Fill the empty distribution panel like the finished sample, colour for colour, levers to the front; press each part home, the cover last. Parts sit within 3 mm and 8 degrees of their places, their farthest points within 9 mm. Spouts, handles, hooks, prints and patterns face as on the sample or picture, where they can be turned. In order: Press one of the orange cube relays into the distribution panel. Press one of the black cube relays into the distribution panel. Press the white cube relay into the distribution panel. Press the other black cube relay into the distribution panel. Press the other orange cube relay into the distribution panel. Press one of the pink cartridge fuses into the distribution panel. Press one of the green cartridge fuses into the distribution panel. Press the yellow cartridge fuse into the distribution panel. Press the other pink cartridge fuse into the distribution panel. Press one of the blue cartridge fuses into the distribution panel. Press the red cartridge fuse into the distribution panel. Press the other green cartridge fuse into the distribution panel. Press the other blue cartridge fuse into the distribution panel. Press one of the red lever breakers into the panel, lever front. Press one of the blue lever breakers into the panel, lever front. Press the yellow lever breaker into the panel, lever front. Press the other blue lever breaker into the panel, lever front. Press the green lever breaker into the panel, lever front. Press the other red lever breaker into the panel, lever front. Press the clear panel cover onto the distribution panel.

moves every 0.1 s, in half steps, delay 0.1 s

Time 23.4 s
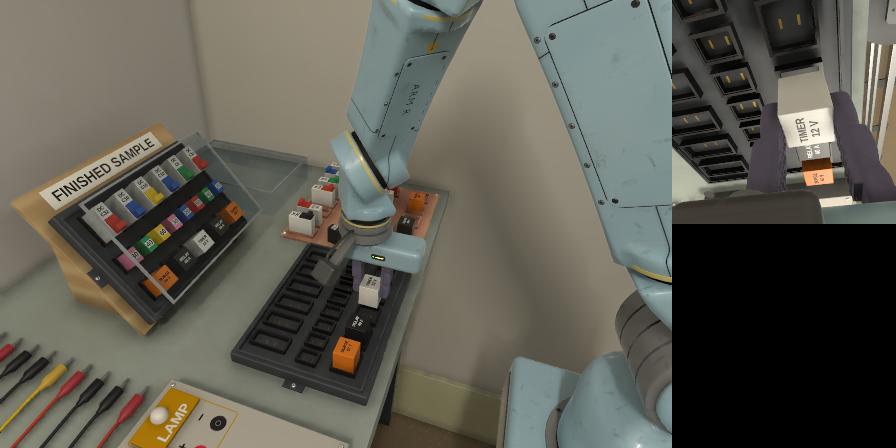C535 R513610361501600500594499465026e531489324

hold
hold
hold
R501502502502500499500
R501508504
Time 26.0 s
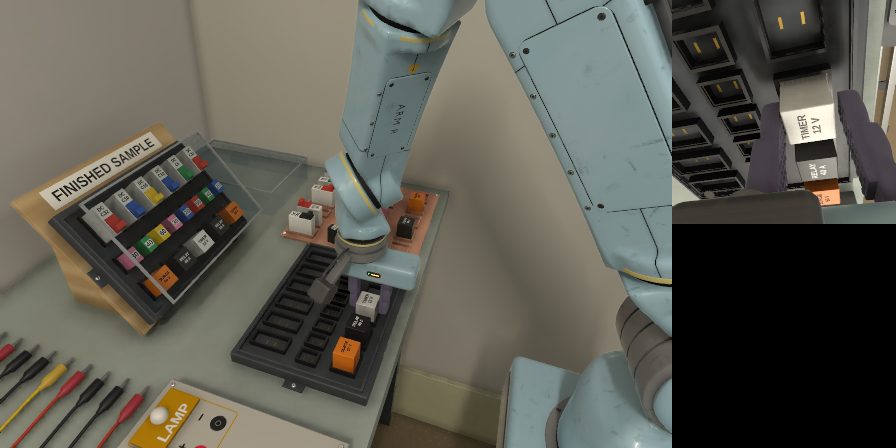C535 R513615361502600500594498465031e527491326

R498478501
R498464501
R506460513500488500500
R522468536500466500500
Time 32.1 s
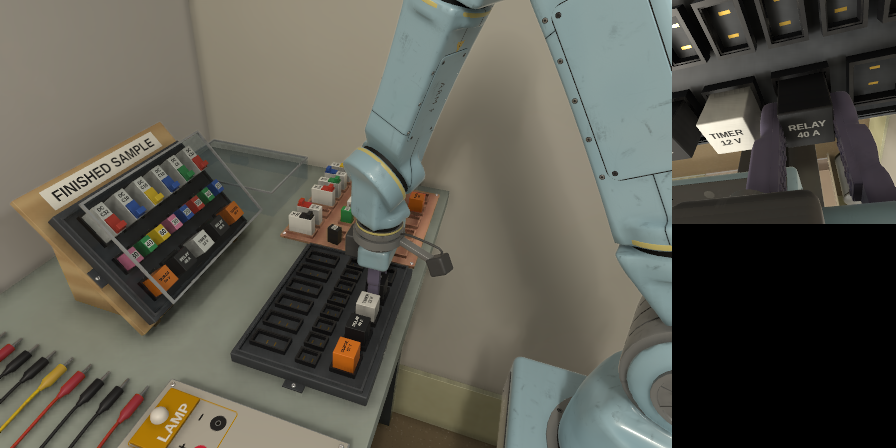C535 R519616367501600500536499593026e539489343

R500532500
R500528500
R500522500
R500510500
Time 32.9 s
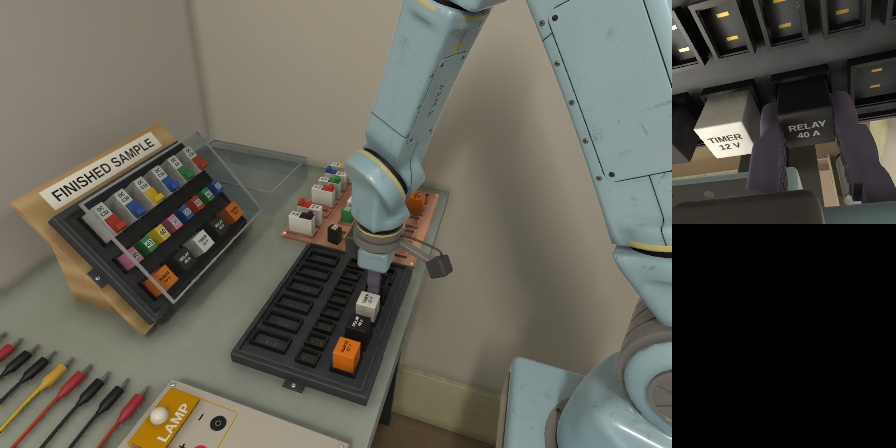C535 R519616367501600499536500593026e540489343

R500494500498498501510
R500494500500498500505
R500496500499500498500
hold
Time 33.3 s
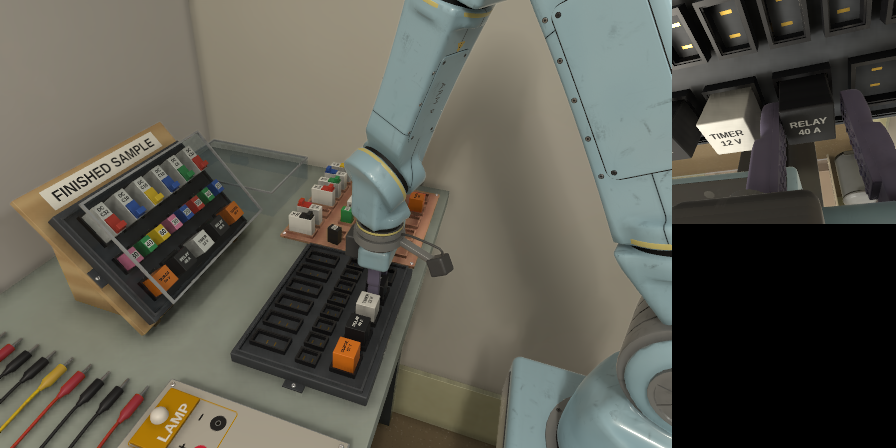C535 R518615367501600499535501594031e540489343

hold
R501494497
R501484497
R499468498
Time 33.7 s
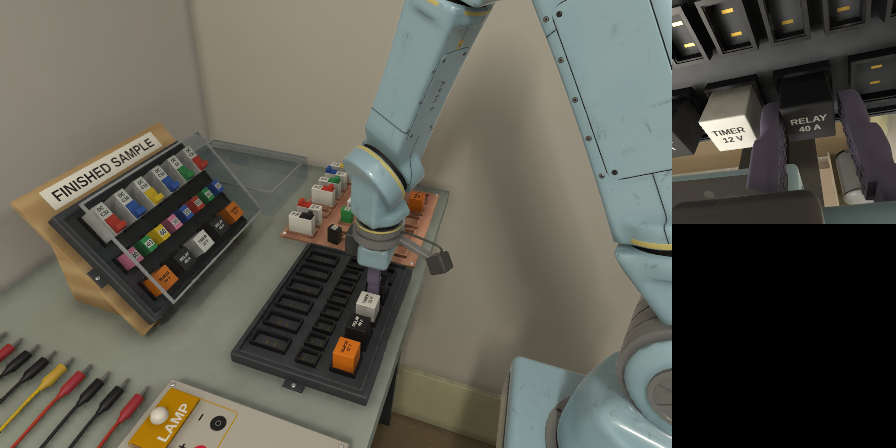C535 R519613367501600499535501594031e541488342

R502458503
R512462525
R523476552500500500503
R532488575500500500503
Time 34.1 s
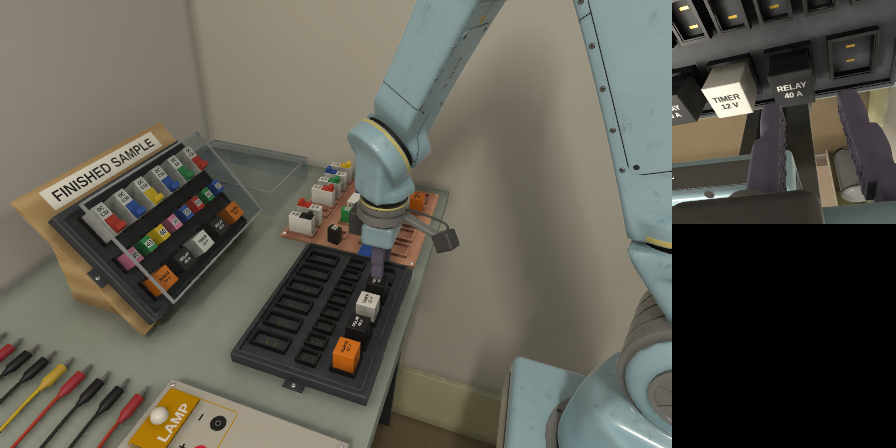C535 R521606372501600499535501594032e547485340

R538496585
R540502591
R540504591
R540506591
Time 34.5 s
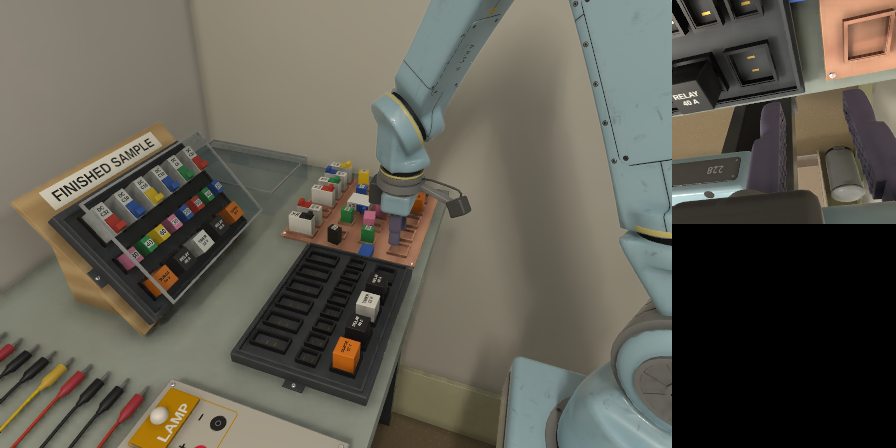C535 R529606391501600498535501594034e551488350

R541504593e511522548
R541504593503500501500
R541504588503500501503
R542504590
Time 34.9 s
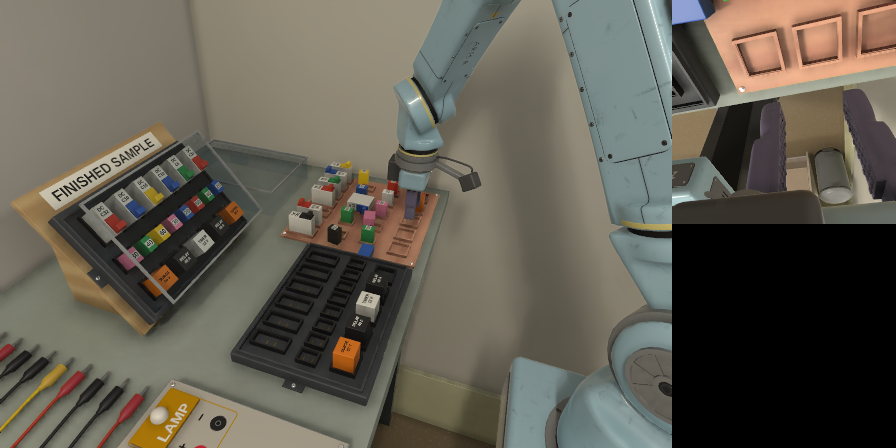C535 R538607411501600499535500594037e555493361

R538506585
R532506572
R525508558
R518510541
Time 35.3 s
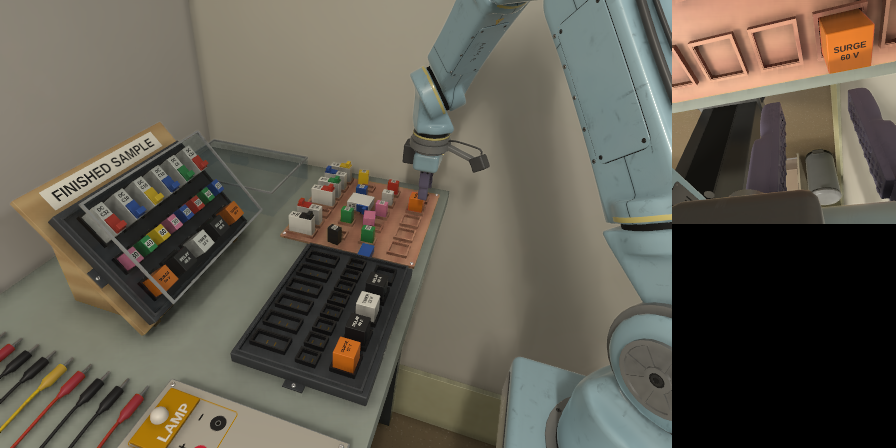C535 R545608427501600499535500594037e558499371

R511510527
R505506511
hold
hold
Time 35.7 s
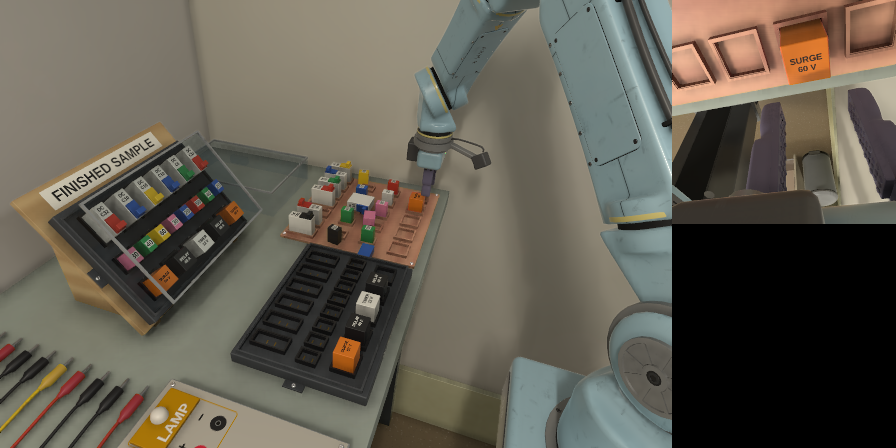C535 R547610430501600500535500594037e559501373

R486520505500498500500
R475540510500498500496
R479546512
R491536508
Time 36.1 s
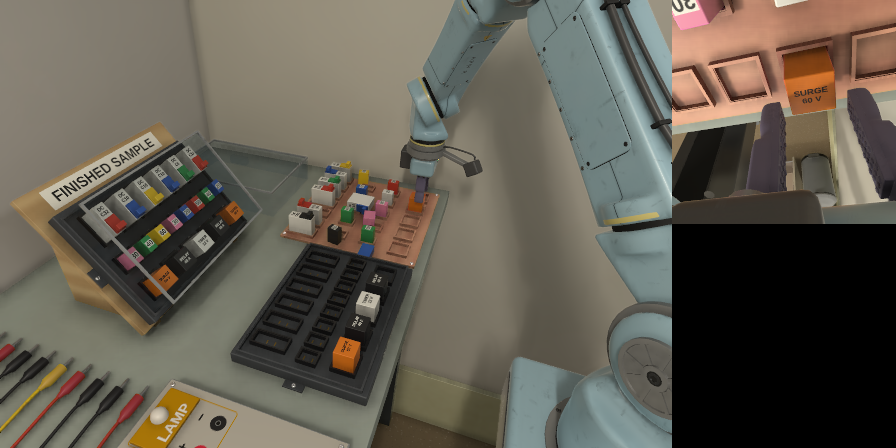C535 R543616432501600499534500594033e556506377

R497520507
hold
hold
R502498499500500500485
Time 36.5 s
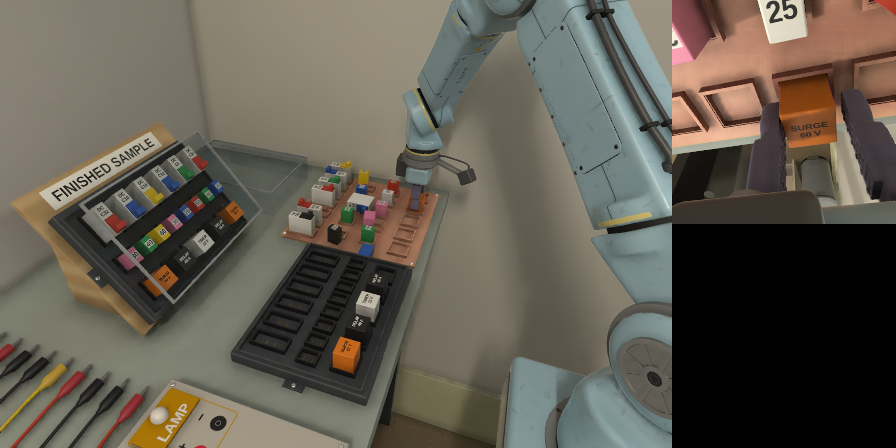C535 R543619433501600500534500594033e556507379

hold
hold
hold
hold
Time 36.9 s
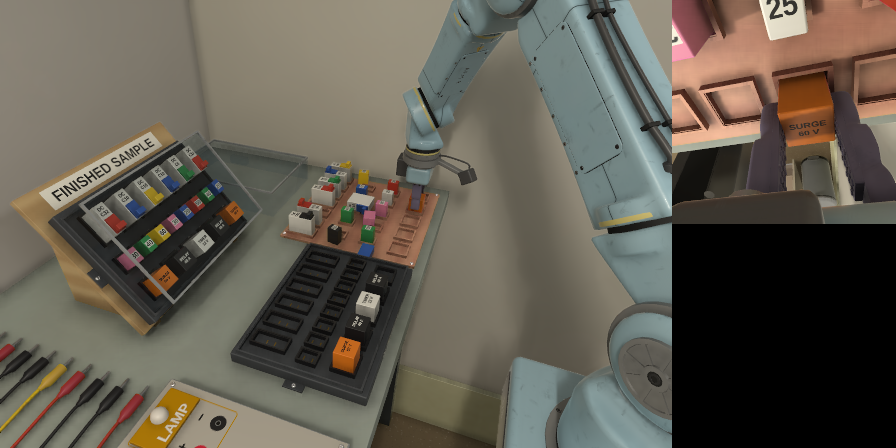C535 R543619433501600499534500594026e556507379

hold
R500498500
R500486500
R497472495
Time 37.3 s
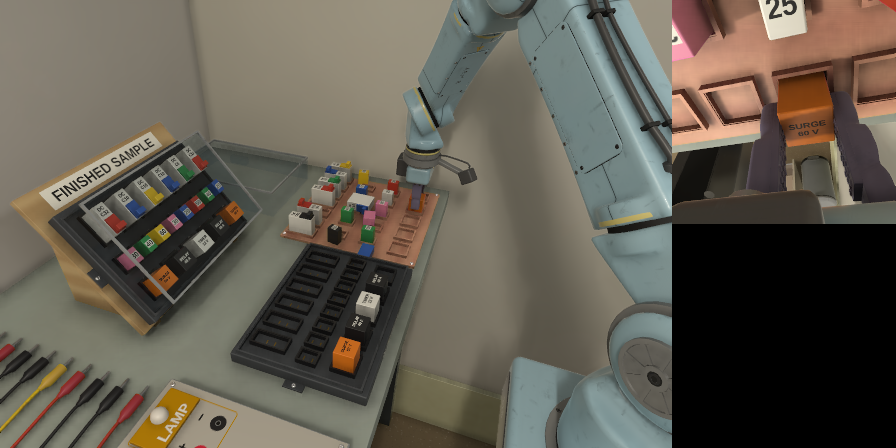C535 R543618433501600499534500594026e556507378

R489466473
R481472447
R473478424
R468486413
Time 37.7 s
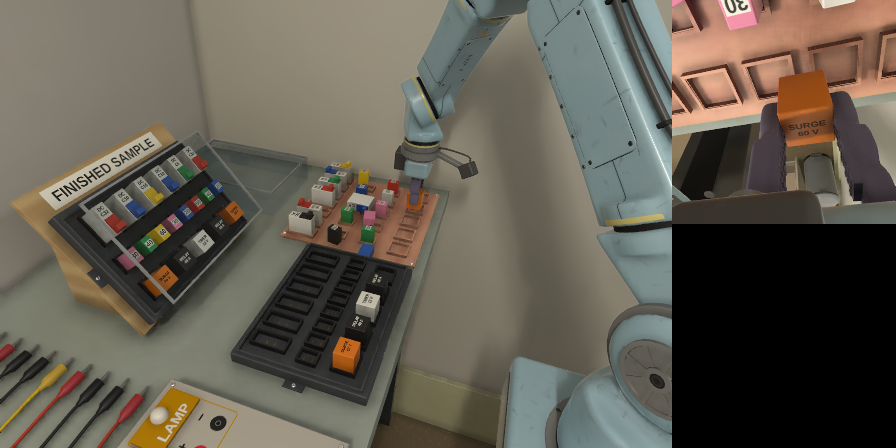C535 R539612423501600500534500594026e554499370

R464490408
R463492407
R465492405
R466494407
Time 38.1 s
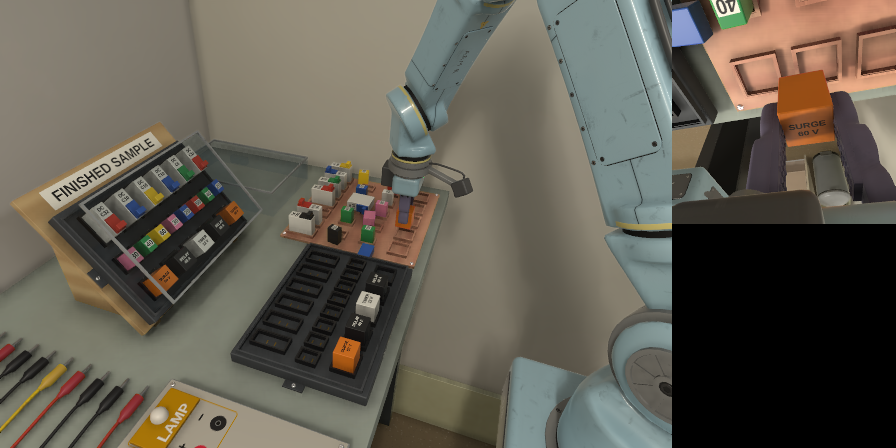C535 R532610402501600500534500594026e551492358

R466494407
R465496410
R471500425
R477506441
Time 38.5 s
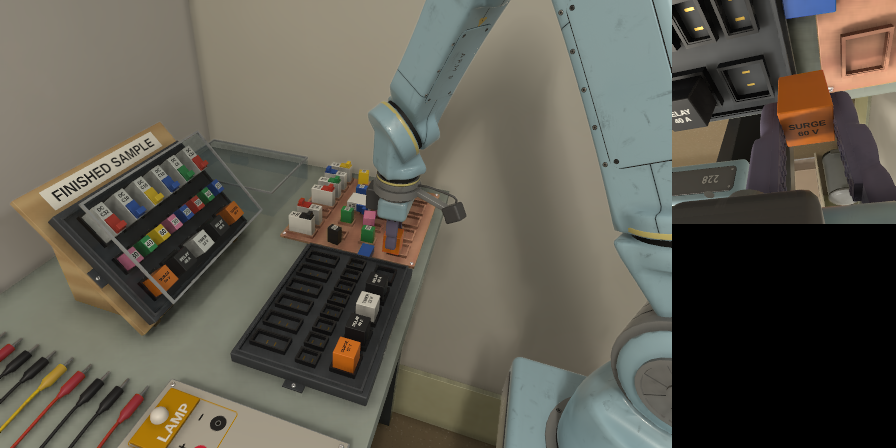C535 R525609384501600500534500594026e547488347

R486512461
R491516477
R496512491
hold
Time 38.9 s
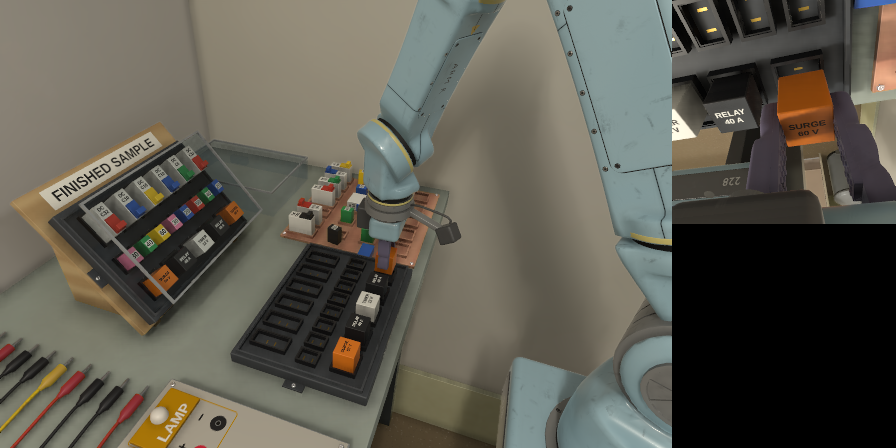C535 R522611378501600500534500594026e545488346

hold
R500504500499502498500
R500508500
R500510500
R500512500
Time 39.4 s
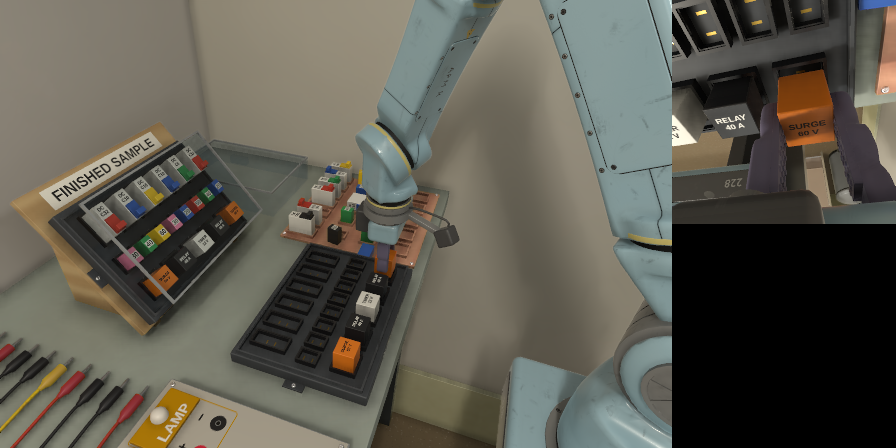C535 R522612378502600499535500594026e544489347

R500516500
R500518500
R500524500
R500532500
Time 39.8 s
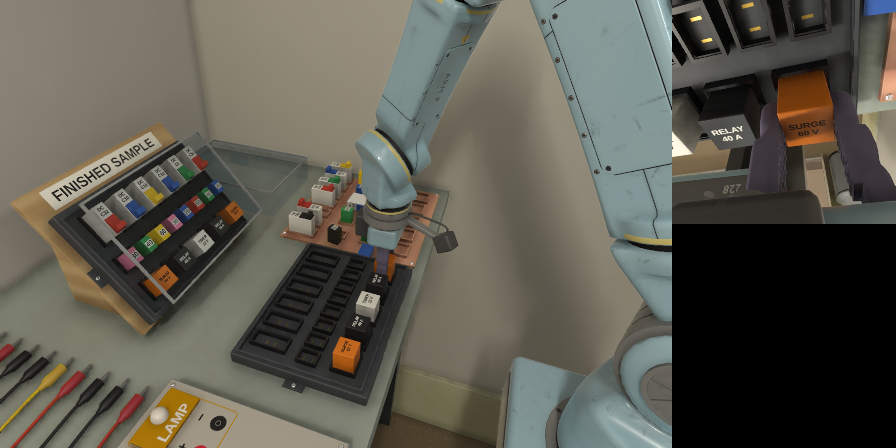C535 R522615378501600500535500594026e542490348

R500534500
R500532500
R500528500
R500522500
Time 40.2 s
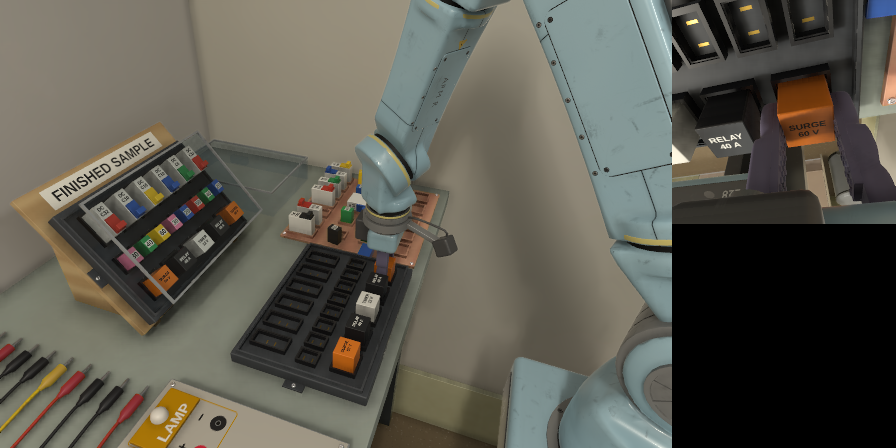C535 R522616378502600500535499594026e542491348

R500508500
R500498500
R500494500
hold
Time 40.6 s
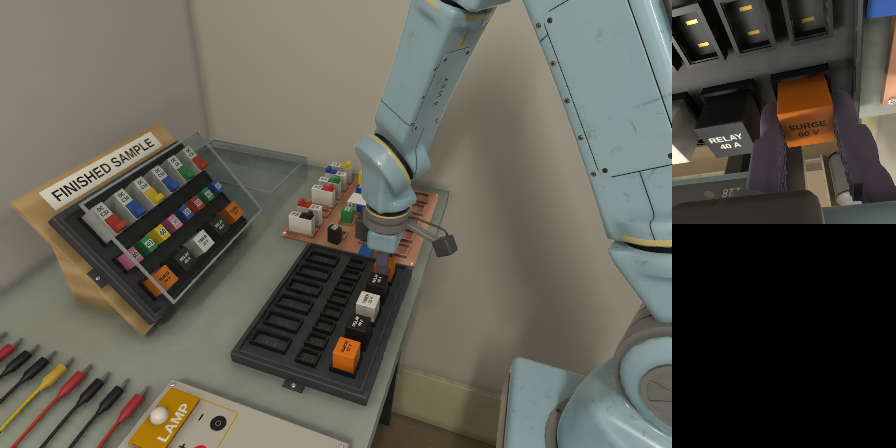C535 R522616378501600500535500594026e542491348

hold
R500494500500500500510
R500494500500500500505
hold
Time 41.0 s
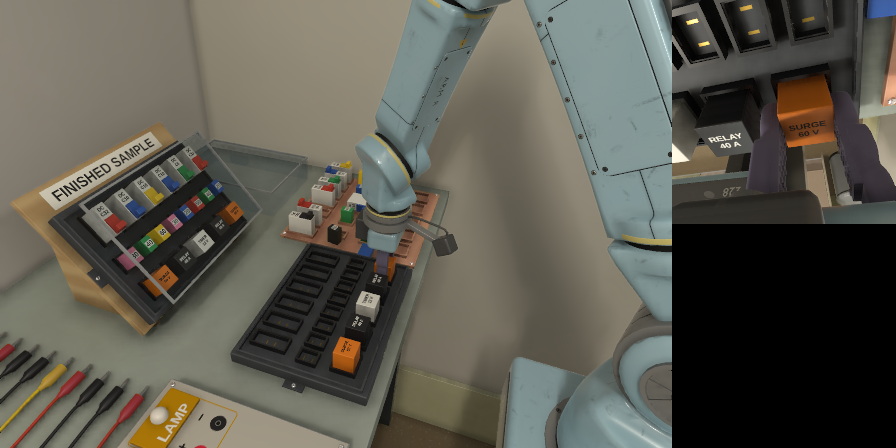C535 R522615378501600499535500594029e543490348

hold
R500500500
R499494498
R499484496
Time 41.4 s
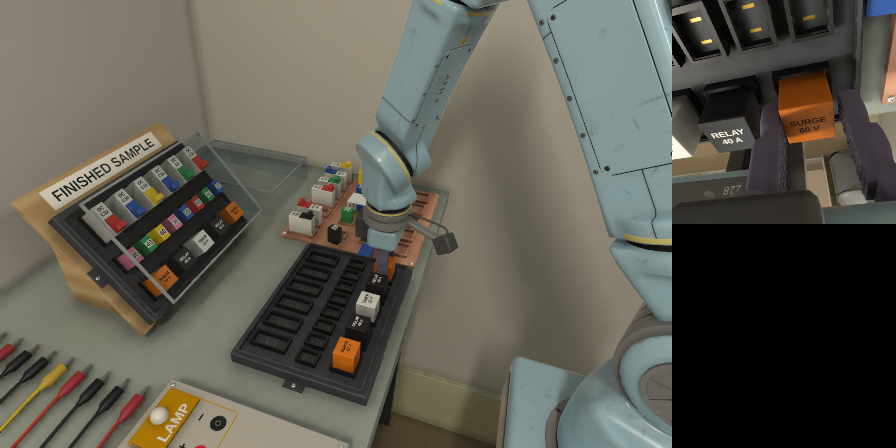C535 R522614378501600499535500594031e543490348

R499470496
R501462502498496501500
R500466522498478504500
R500476543500456507500
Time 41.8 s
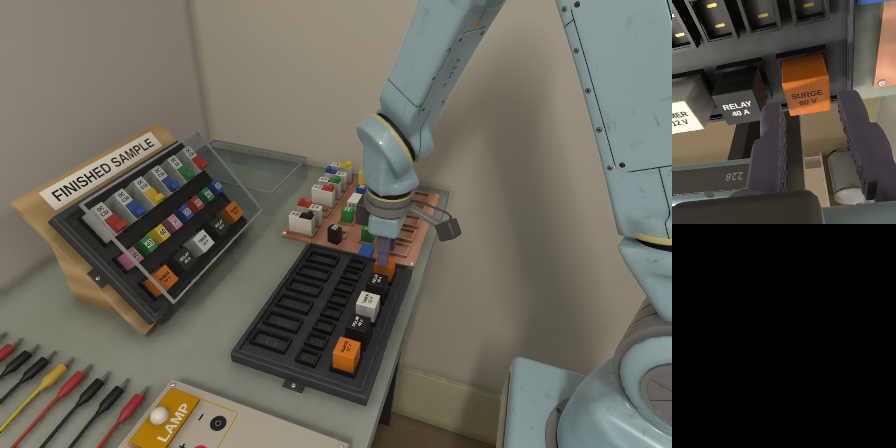C535 R522607379500600499528501596031e548487345

R500492558501442512500
R501500565500434514500
R501506569498430516500
R500508568498428516500
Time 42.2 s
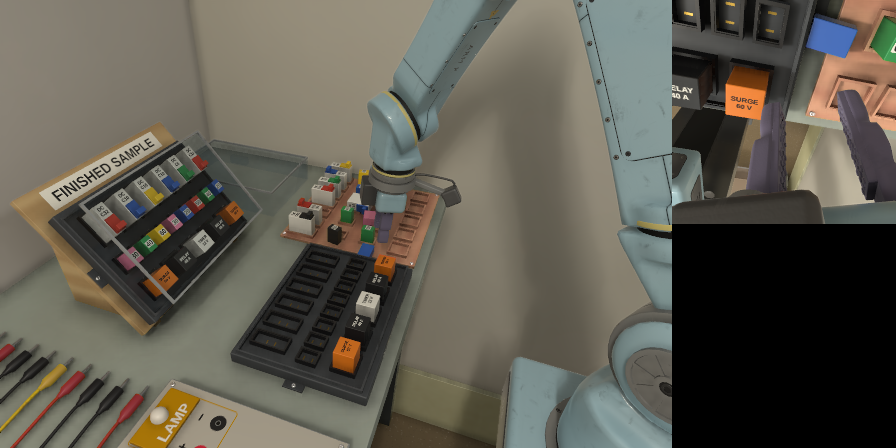C535 R522607392491600496481502598031e557489357

R503510568497428514500
R502508567495428513500e537538569
R503508565492428513500e534544569
R503508565491428511500e534552571
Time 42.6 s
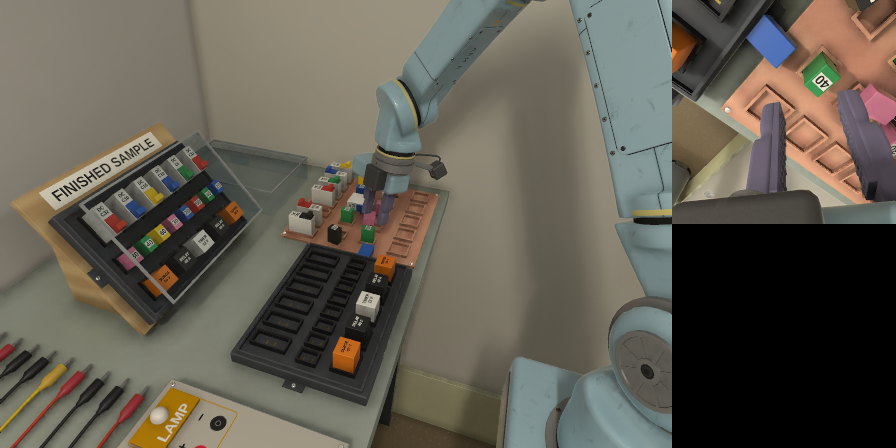C535 R522608407486598485433501574031e566498372

R505510564490430510500e529558567
R503508561490432510500
R503510554490440510500
R504512545490450507500
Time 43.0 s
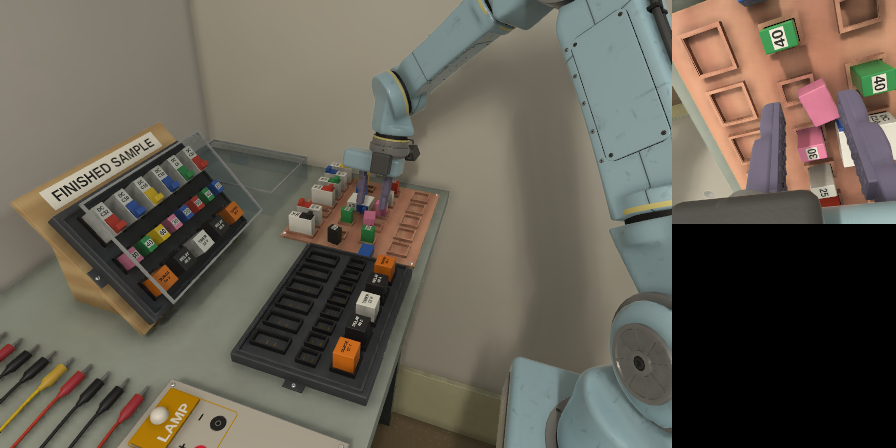C535 R523610420490595471405500532031e570511386

R504514531493466504500
R501516519497478502500
R500510507
R499504503
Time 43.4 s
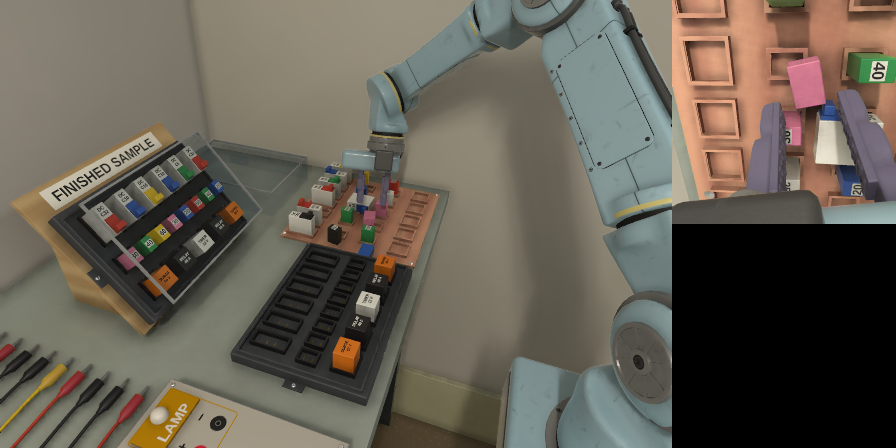C535 R524613425494594466401498514031e570517391

R500500500500500500500
hold
R499504498
R498518494503502501500
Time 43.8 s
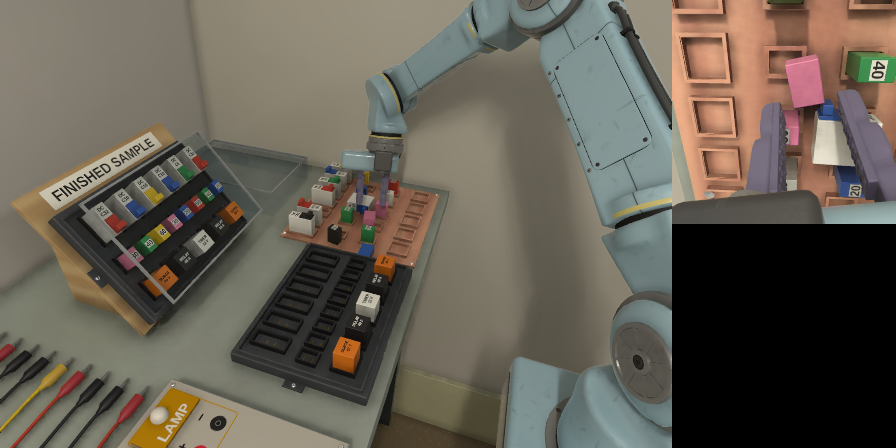C535 R524613425494594466401498514031e570518391

R495532489503502501496
R492534488
R493528493
R495516496
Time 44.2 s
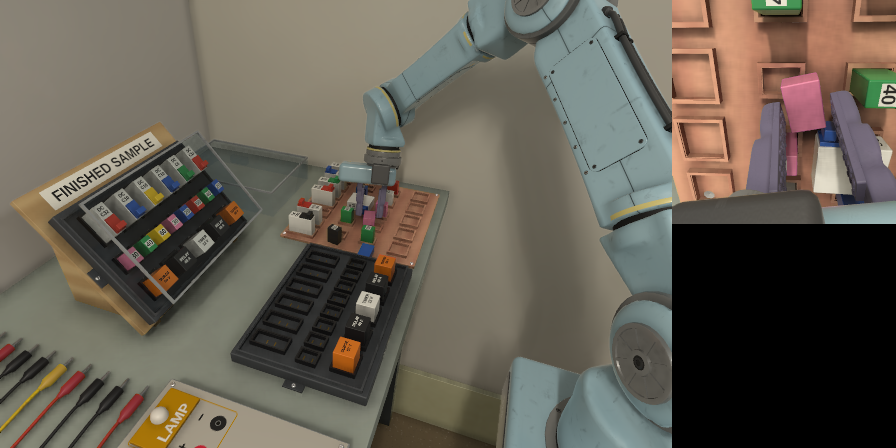C535 R522620423493594467401498515027e569520392

hold
hold
R500500500500500500485
hold
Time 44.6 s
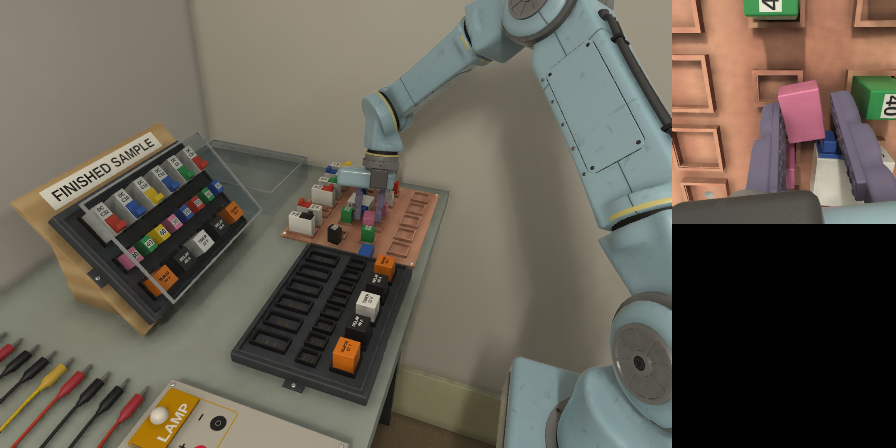C535 R522621422493594468401498515027e568520392

hold
hold
hold
hold
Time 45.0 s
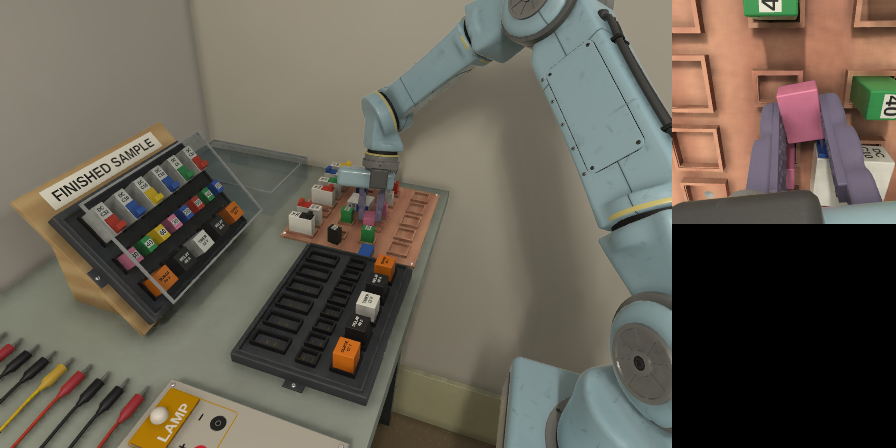C535 R522621422493594467401498515020e568520392

hold
R500500500500500500490
hold
hold
hold
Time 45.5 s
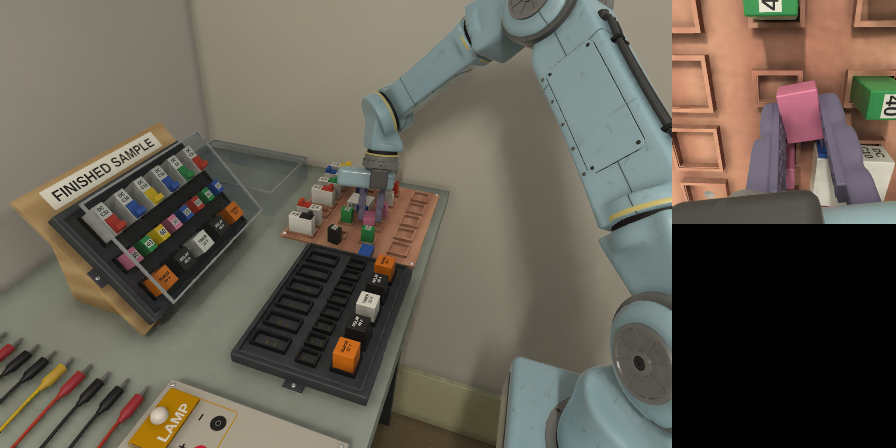C535 R522621422493594467401498515020e568520392

hold
R498486497
R496470491
R494452480506504498500
R492444467511508495500
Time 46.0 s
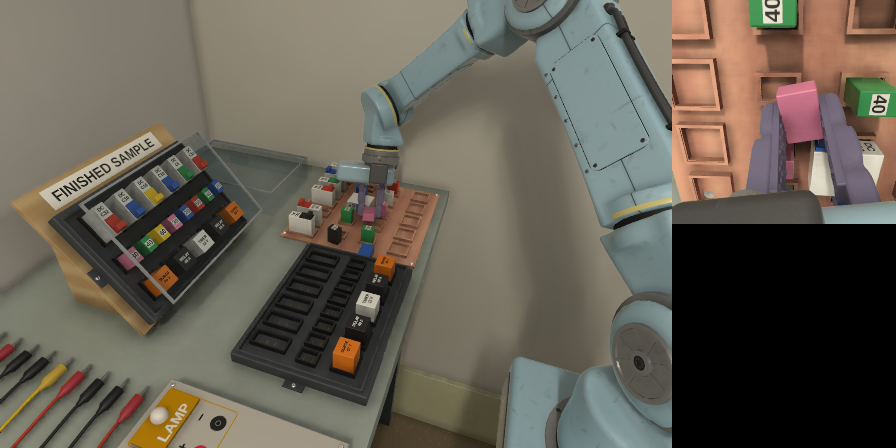C535 R521615420493595469401498516020e569515389

R487450446522518490500
R484466431534528482500
R485482428537530480500
R488492436535528481500
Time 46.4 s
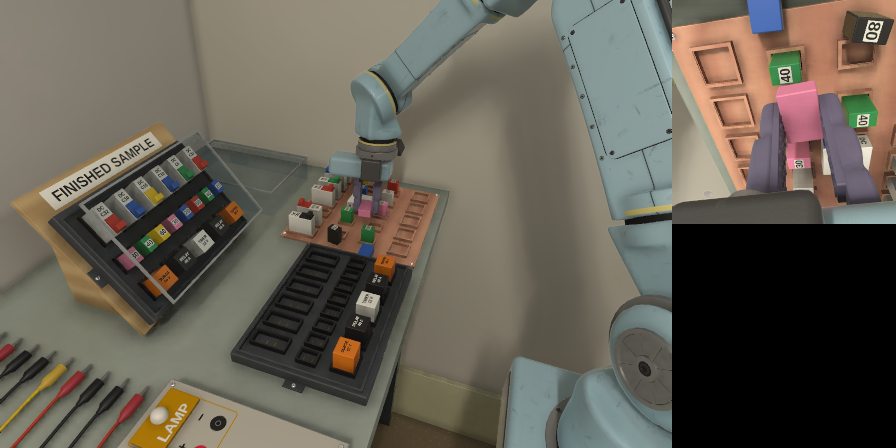C535 R518607407501600491406504533020e560499371

R492498442534528482500
R491498443534526482500
R490498442534526482500e436478420
R491498443532526483500e447486432
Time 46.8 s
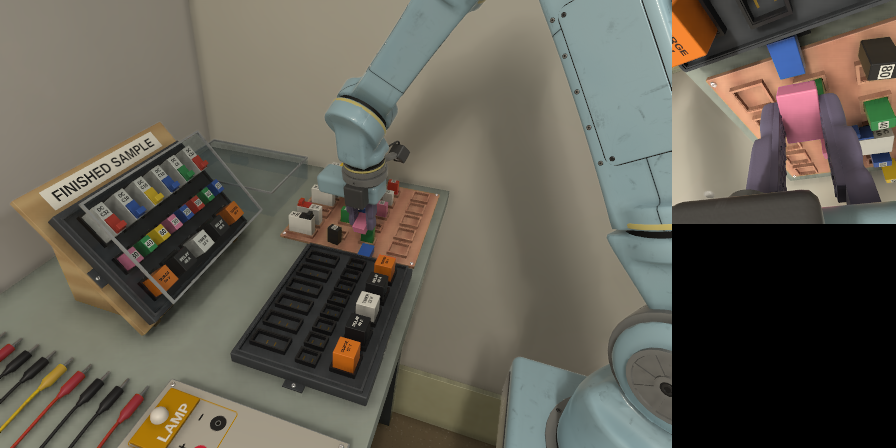C535 R516607394515598514415505552020e547491354

R492498438533528480500e447494439
R489496430534530475500e442504447
R489494423535532469500e437514451
R489496413536536464500e422526449
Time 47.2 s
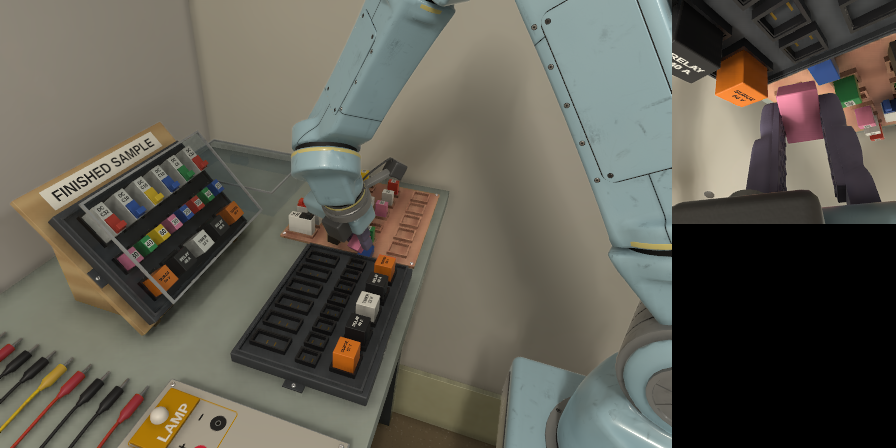C535 R515606379537587532429504570020e534492342

R488496404532538459500
R487494395528540452500
R486492391526542449500
R487492392524542450500
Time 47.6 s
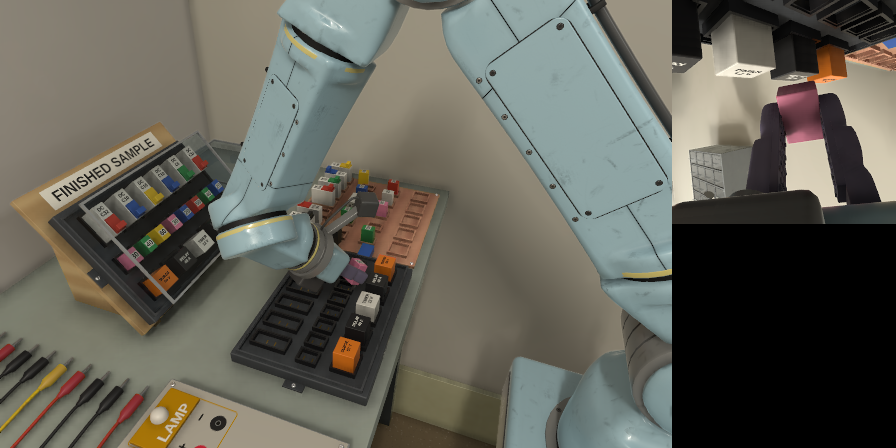C535 R512604358571561535453505588020e515501330

R487496395522540451500
R487500410520534458500
R489504427515528465500
R494510451509520477500
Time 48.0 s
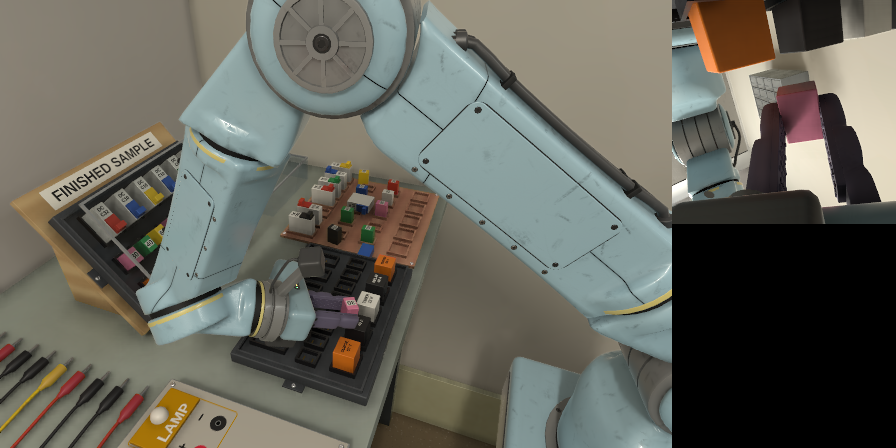C535 R510603340593531522477500597020e501515321

R496514473504512488500
R498508489502506496500
hold
hold
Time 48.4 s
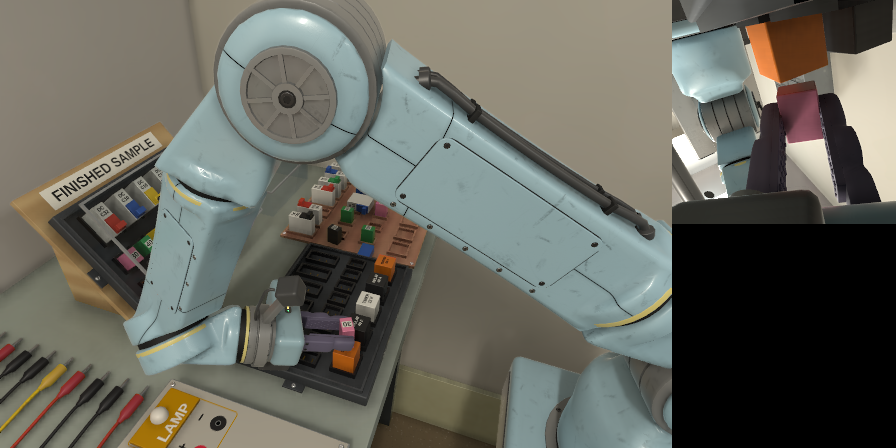C535 R509605336595525518482499598020e498519320

R503508501
R503516501498498501500
R503514501
R500508500500500500510
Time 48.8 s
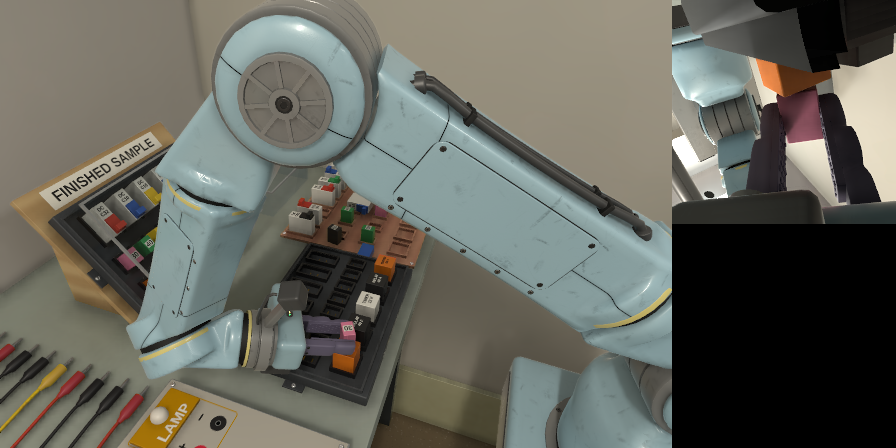C535 R510607336595525518481500598020e497521320

R500504500500500500506
hold
hold
hold
hold
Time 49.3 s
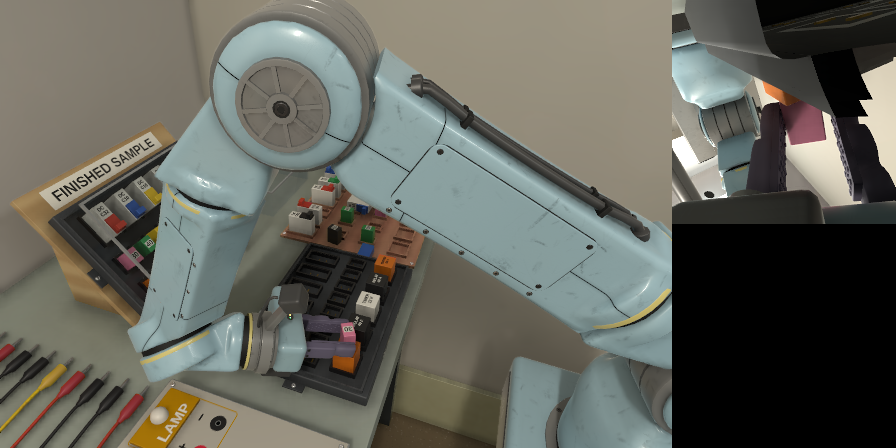C535 R510608336595525518481500598026e497521320

R499500496500500500505
R502500492499500503500
R503498493499500513500
R501496497495500525500
R498494501492500542500
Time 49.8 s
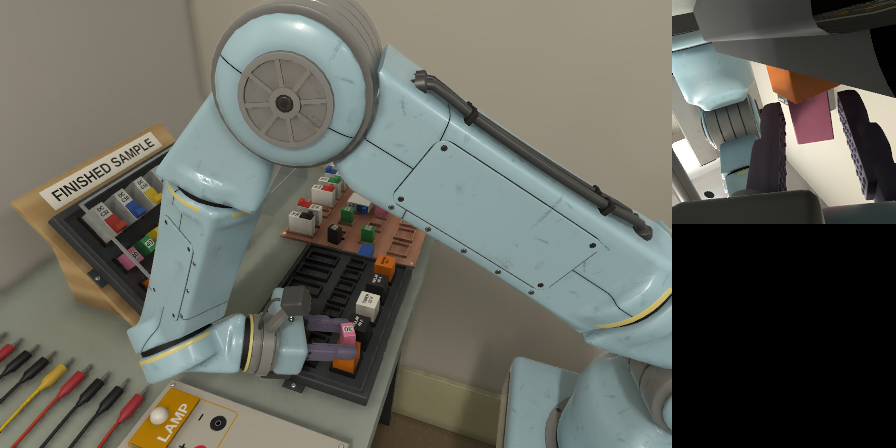C535 R510607335593532518481499598031e500517320

R498492501491502554500
R500492500489502563500
R500492500489500566500
R497494499487500567500
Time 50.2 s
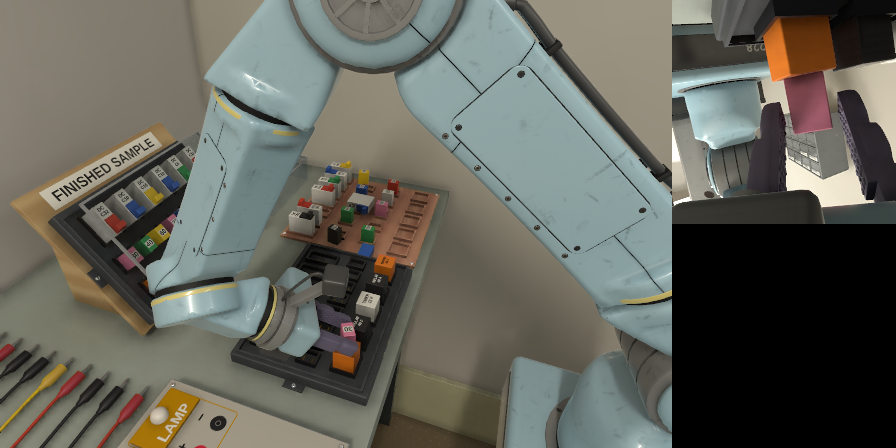C535 R510606335573567513483499598031e517499323

R497496499487500567500
R496498501488500564500
R496498501488500561500
R496498501490500553500
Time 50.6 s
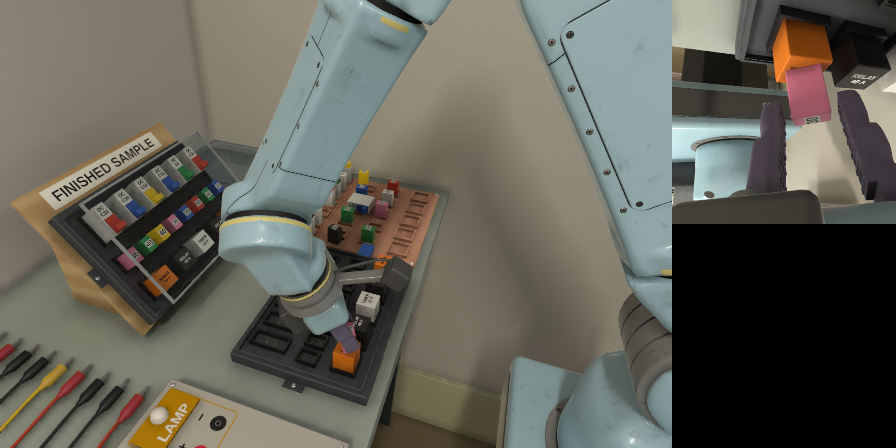C535 R509605334533594505483500599031e536486325

R496498501493500546500
R497498499495500532500
R499500498497500521500
R497500499498498511500
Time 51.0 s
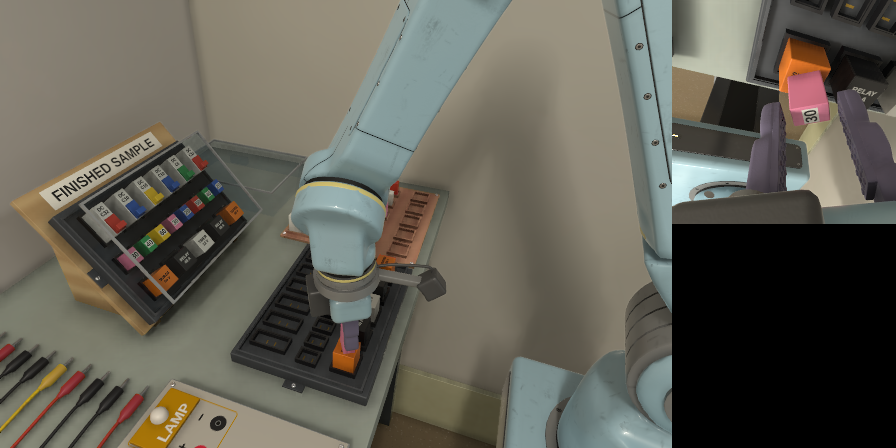C535 R509605334504600500484500599031e545482326

hold
hold
hold
R501508504
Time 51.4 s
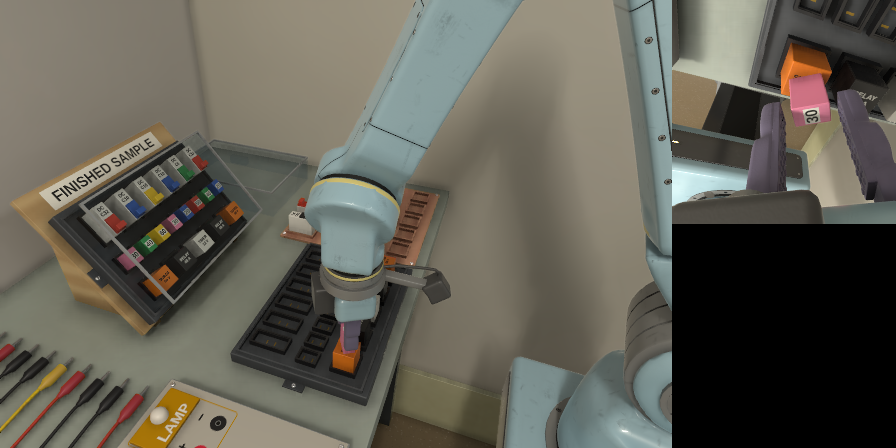C535 R509605334501600500483500599031e546481326

R501514509500502500496
R500512507
hold
hold
